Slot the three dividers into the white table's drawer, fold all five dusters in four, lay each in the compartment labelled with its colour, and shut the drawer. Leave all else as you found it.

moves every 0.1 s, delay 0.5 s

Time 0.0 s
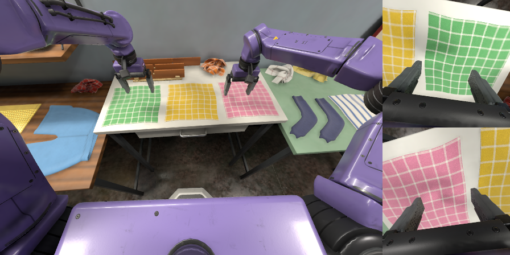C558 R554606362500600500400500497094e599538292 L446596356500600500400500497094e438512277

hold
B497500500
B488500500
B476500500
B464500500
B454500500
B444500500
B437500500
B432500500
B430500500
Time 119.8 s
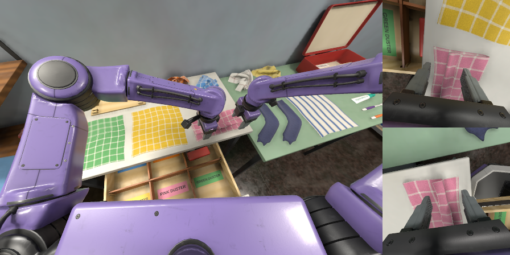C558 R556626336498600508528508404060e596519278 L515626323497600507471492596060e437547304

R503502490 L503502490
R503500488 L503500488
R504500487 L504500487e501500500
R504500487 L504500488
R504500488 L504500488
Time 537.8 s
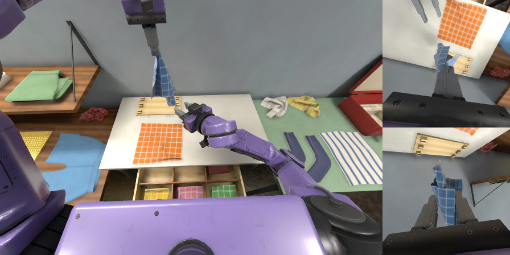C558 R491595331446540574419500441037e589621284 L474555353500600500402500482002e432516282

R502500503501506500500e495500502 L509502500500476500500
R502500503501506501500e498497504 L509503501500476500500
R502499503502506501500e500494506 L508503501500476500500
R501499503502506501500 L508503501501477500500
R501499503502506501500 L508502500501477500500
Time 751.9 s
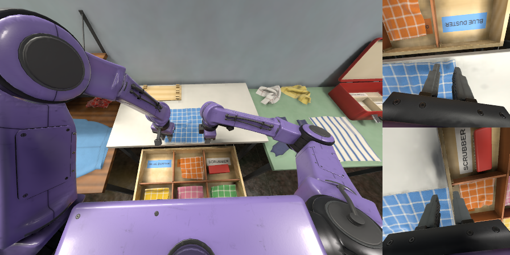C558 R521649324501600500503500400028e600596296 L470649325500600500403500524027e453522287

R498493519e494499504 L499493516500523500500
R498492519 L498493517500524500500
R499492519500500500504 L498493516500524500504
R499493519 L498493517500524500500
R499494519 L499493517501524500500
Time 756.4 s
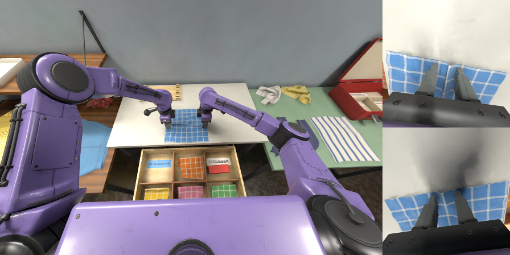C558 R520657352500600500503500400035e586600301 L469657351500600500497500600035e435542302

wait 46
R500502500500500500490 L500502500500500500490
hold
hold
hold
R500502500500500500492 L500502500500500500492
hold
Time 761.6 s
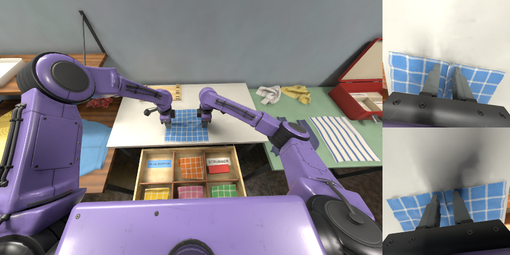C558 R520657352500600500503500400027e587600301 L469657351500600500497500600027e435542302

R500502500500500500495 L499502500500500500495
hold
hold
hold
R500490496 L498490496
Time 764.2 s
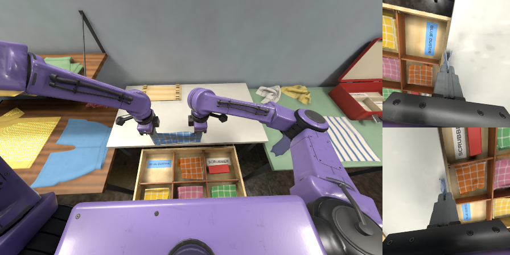C558 R509631321500600500504500400003e591586304 L457631319500600500497500600002e422514277

R500522509e498514497 L500522509
R499513521e496509499 L499513521
R499505531e494507500 L498506531
R498502536e492504502 L498503536
R499502539e491504502 L498502538
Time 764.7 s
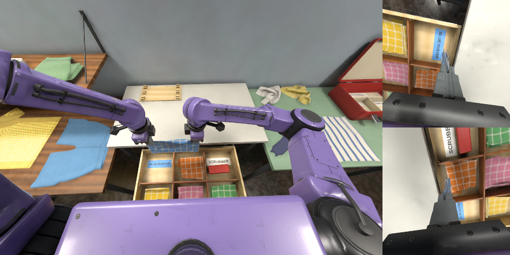C558 R506635313501600500504500400003e589588304 L454635311500600500497500600002e421512274

R499502539e490502503 L499501539
R499501538e489502503 L499500539
R499502537e489502503 L499501538
R499506534e488504503 L498506534
R499511531e487507502 L499511531
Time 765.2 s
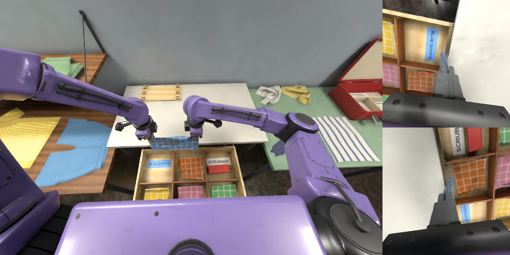C558 R506639323500600499504499400003e587591304 L453639321500600499496501600002e421518281

R499515528e488509501 L499515528
R499517527e486509501 L499517527
R500517526e487509500 L499518526
R499517526e486509500 L499518526
R499517526 L499517526
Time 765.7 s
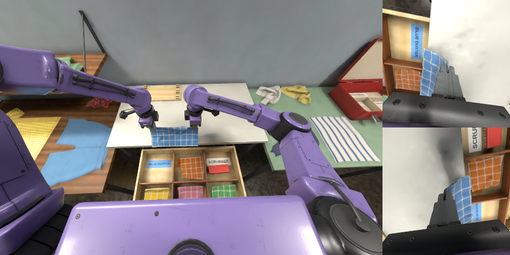C558 R505640338500600499504499400003e582592306 L453640335500600499496501600002e421524288

R499518525 L499517526
R500517524 L500516524
R499515521 L500515521
R499514520 L499514519
R499513519e486505500 L499513519
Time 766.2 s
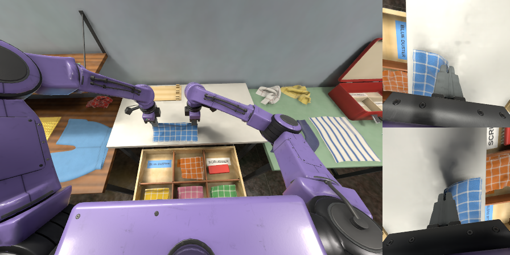C558 R505647348500600499504499400003e577596306 L453647346500600499497501600002e422533295

R500513519e485505500 L499513519
R499512518e485505500 L499513518
R500509513 L500509513
hold
L500501503
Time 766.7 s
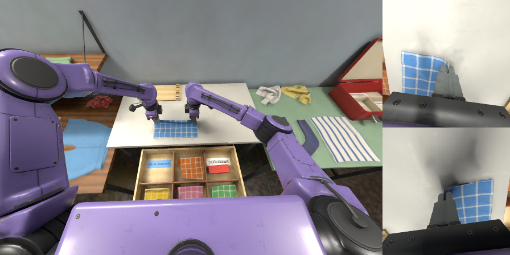C558 R505653357500600499504499400003e571597306 L452653354500600499496501600002e424541300

hold
hold
hold
R500501503500500499514 L500501503500500500514
R500501506500500499524 L500500506500500500524
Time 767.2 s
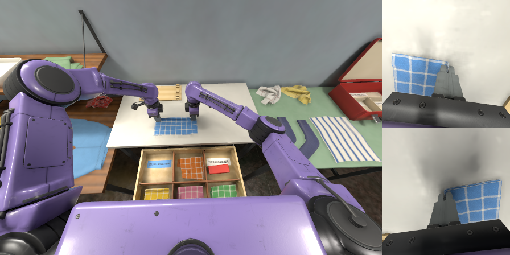C558 R505656361500600500504500400003e568598306 L452656359500600500496500600002e425546302

R499500508 L500500508
R499499509500500500514 L499500509500500500514
R499499510 L499500509
R500498509 L500499509
R500493507 L500493507
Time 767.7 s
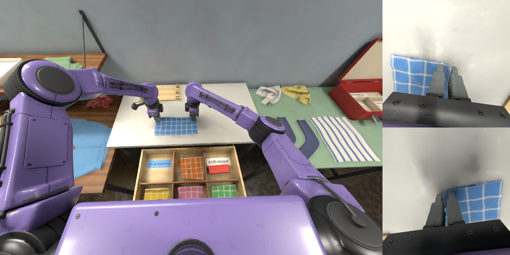C558 R505656362501600500504500400027e567598306 L452656360500600500496500600026e425547302

R500486504 L500486504
R500480502 L500480502
R500478500e503493502 L500478500
R500483499 L500483500
hold
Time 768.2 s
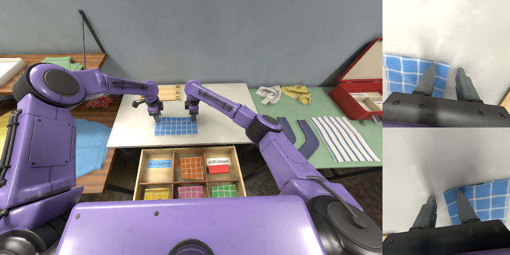C558 R504656365501600500504500400041e564597307 L452656363500600500497500600040e426548303

hold
hold
hold
R499497492500507501500 L502497503500507499500
R497495483500514501500 L504494507500513499500
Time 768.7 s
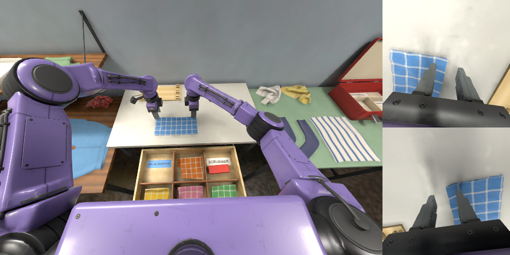C558 R504649366501600500504500400041e565594308 L452649364500600500496500600040e425545302

R495493477500519502500 L507492510500519498500
R494492474500521502500e517501498 L508491511500521498500
R493491474500522502500e514500499 L510491510500522498500
R492491475500522501500e510500499 L510492509500522499500
R490491476500523501500 L511491509500523499500
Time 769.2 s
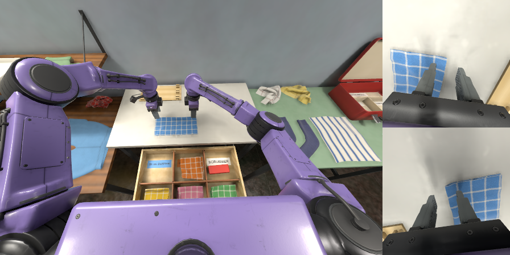C558 R504648364500600500499500400041e566594308 L452648364501600500502500600040e425545302

R489492477500523502500 L512492508500523498500
R489493478500523502500 L512493507499523498500
R489495479500522502503 L513495506499522498500
R488496480500522501500e501498500 L514497505499522498500
R487498481500522501500 L515499503499522499500
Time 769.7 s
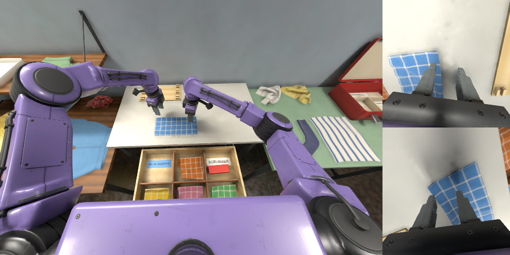C558 R501645354498600501470500405041e572594307 L456645369503600499530500595040e424548303

R486499482501522501500 L516499502500522499500
R485500483501522502500 L516500501499522499503
R486500485501522502500 L516499500499522498500
R486500486501522502500e494498502 L516499499499522498500
R486499488501522501500e493498502 L516499498499522498500
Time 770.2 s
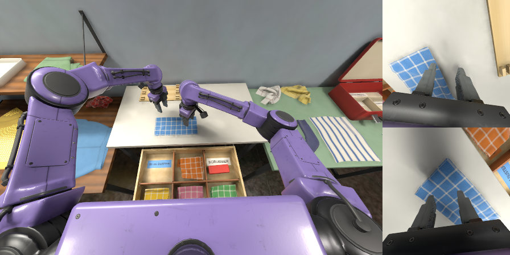C558 R497643346497600503442500418044e574592307 L461643371504600496557500582040e426552304

R485499488501522501500e491498502 L516500497499523499500
R486499489501522501500e491497502 L516500496499522499500
R485500490502522501500e490496502 L516500494499523499500
R486500491502522501500e489496502 L516499494499522499500
R486500492502523501500 L515499493498522500500
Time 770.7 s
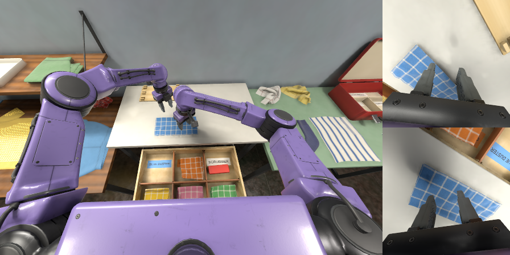C558 R491643340496600505421500439044e572591308 L467643371505600494579500561043e429555305

R486499493501523501500 L515500492498522500500
R487500494501522500500 L514500490498522500500
R488500496501522500500e486494502 L514500489498522499500
R489500496502521500500e487497501 L514499489498521499500
R492499498502516500500e490497501 L509500492499516500500
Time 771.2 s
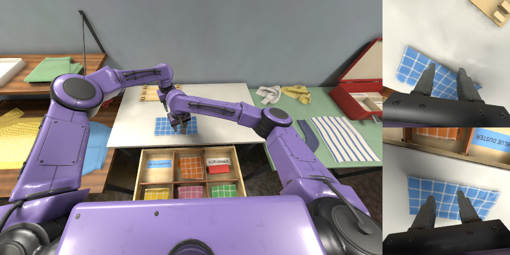C558 R486643337497600508407500462044e569590309 L473643369504600491593500537043e431557306

hold
L502500498500504500500
hold
hold
hold
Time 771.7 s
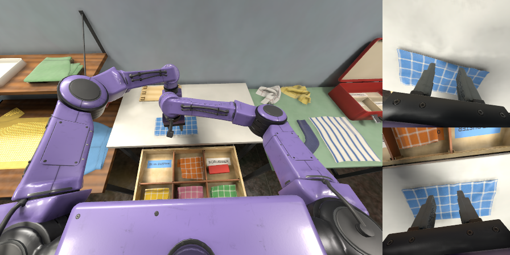C558 R481643335499599511400500493044e563587310 L479643365501599488600500507043e435559307

R500510504500500500504 L500509496500500500504
R500520508500500500507 L501519491500500500506
R500528512e496516496 L501528488499500500500
R500530513e496517495 L501530487
R500524510e497515496 L500525490e496512502
R500517505501500501500 L500517494
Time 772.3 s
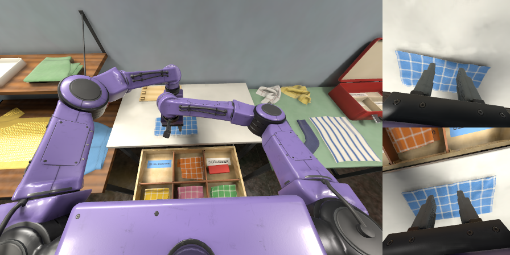C558 R480643335500599512400500497044e562586310 L479643365500599488600500503043e435558307

R500511501 L500510498
R500507500 L501508499
R500507500 L501507500
R500507501 L501507500
R500507500 L500507500
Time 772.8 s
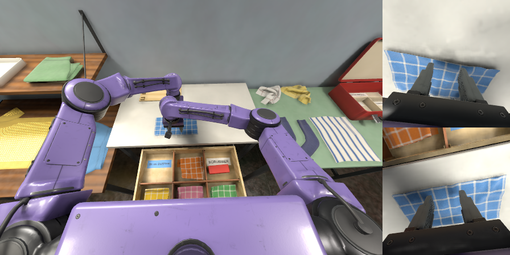C558 R480652339500599511400500497051e561592308 L479652361500599487600500503049e433562307

R500506500 L500506500
R500504499
R500503499500500500497 L500502499
R500503499500500500496
R500503500500500500494 L500502500500500500493
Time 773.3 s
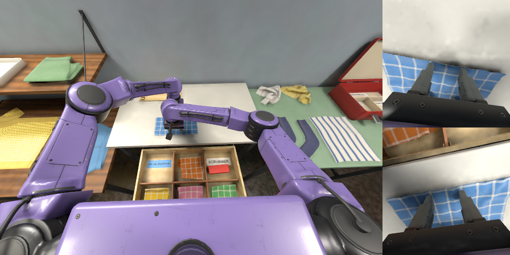C558 R480656339499599512400500497051e561593308 L479655360500599487600500503049e434564307

hold
R500503500500500500497
hold
R500503500500500500495 L500501500500500500492
hold
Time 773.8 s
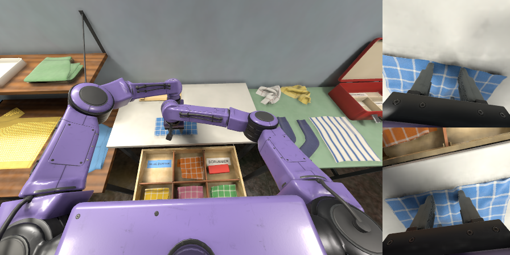C558 R480656340499599513400500497047e560593308 L479657361500599487600500503049e434565308

hold
hold
hold
hold
hold
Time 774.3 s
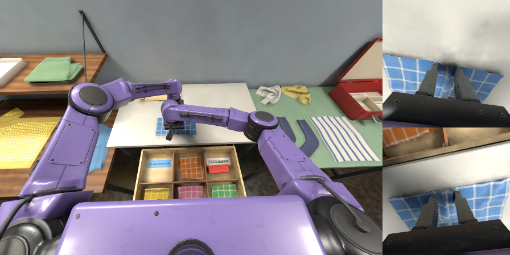C558 R480656340499599513400500497035e560593308 L479657361500599487600500503034e434565308

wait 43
R500503500500500500492 L499501500499500500493
hold
hold
L500502501
hold
hold
hold
hold
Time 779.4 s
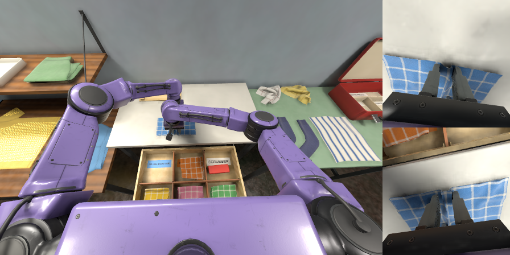C558 R480656339499599513400500496027e560593308 L479656360500599487600500504027e434565308

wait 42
R500503500499500500493 L500501501500500500492
hold
R500503500499500500497
R500503500500500500500
hold
R500503500500500500495 L500502500500500500493
hold
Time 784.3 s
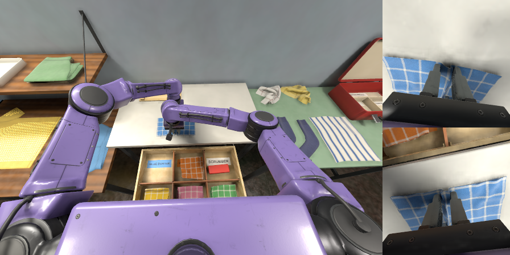C558 R480656340499599513400500496021e560593308 L479656361500599487600500503019e434565308

R500503500500500500497 L500501500500500500497
hold
R500503500500500500495 L500501501500500500495
R500503500500500500495 L499502501500500500495
hold
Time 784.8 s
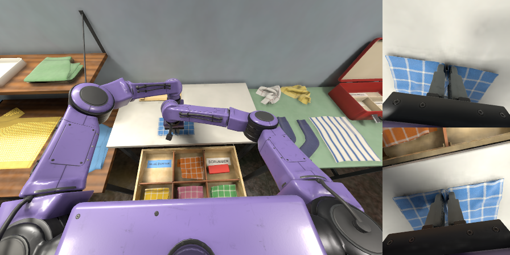C558 R480656339499599513400500496013e560593308 L479656361500599487600500503013e434565308

hold
hold
R500503500499500500490 L500502501500500500490
hold
hold
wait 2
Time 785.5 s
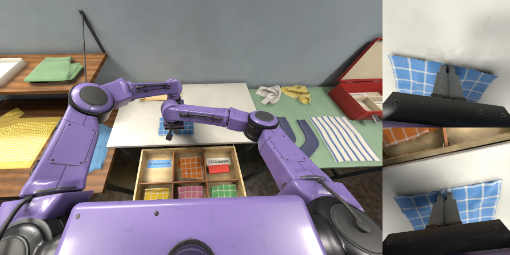C558 R480656340499599513400500496006e560593308 L479656361500599487600500503004e434565308

R501492500 L500491501
R501481500e502493502 L499479501
R500470500e502486504 L499469501
R500464499e502484504 L500463500
R500462499e501481505 L500462499
R500463499e502482504 L500462500
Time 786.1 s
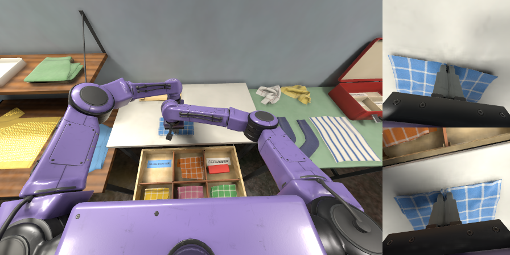C558 R480656340499599512400499496005e560593308 L479656361500599487600500503004e434565308

R500463500e501481504 L500462501
R500464500e500480504 L500463501
R500464500e498479504 L500462501
R500465499e500480503 L500464500
R500474499 L500473500
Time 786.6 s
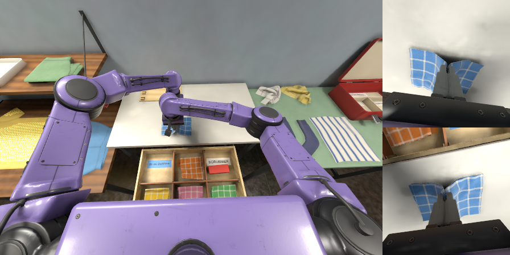C558 R480644339499599512400499496005e562587310 L479644360500599487600500503004e432557306

R500485499
hold
hold
hold
hold
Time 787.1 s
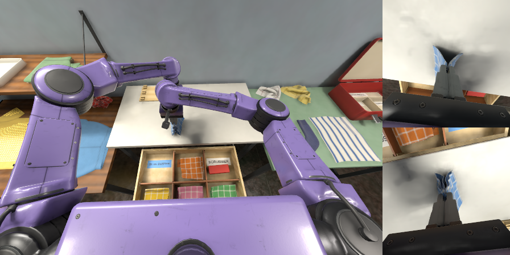C558 R480631339499599512400499496005e562581311 L479631360500599487600500503004e431551305

hold
hold
hold
hold
hold
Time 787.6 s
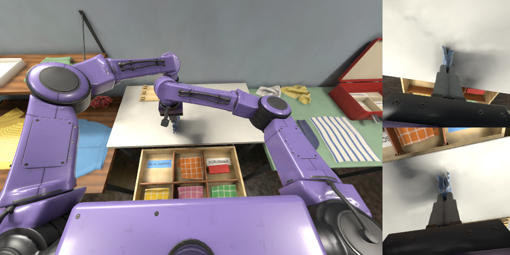C558 R480629339499599512400500496005e562579311 L479629360500599486600500503004e431549304

hold
hold
hold
hold
hold
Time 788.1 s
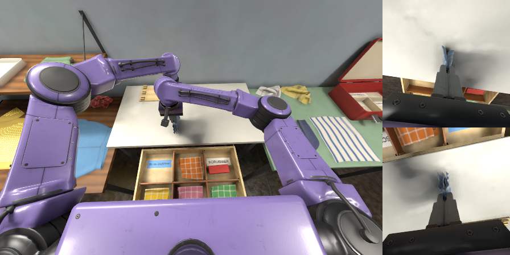C558 R480629339499599512400500496005e562579311 L479629360500599487600500503004e431549304

hold
hold
hold
hold
hold
